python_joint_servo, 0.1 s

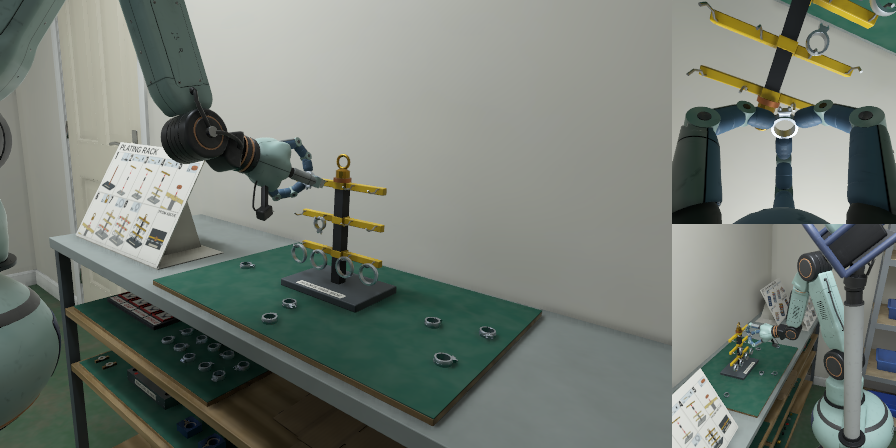R joints 34 16 142 -35 -61 -68, 468 -188 245, 95 -7 -31, 12 98 15, 22, tips 0 -19 130, 18 10 131, -16 9 130. Torso joints 271. Base. Camera -154 -762 356, 75 62 -23, 64 -77 4
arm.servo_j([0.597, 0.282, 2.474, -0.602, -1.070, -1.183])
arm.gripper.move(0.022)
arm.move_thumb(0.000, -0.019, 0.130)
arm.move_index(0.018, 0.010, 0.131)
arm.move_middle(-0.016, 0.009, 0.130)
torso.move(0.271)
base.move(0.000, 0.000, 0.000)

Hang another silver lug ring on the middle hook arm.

arm.servo_j([0.717, 0.568, 2.398, -0.699, -1.422, -1.028])
arm.gripper.move(0.007)
arm.move_thumb(0.000, -0.007, 0.123)
arm.move_index(0.001, -0.001, 0.118)
arm.move_middle(-0.001, 0.000, 0.119)
